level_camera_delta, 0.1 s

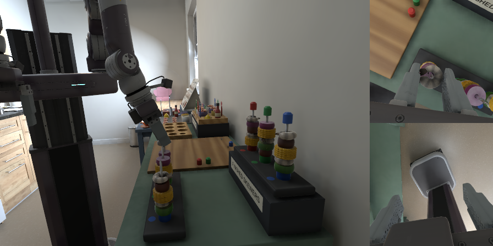R -424 86 451, 0 100 0, -94 0 -34, 94. L -70 170 543, 37 92 14, 34 1 -94, 35. Base. Camera 317, -1 23 97, 100 4 0

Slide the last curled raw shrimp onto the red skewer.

R500500500500500500500 L499518500500500500497 B500500500
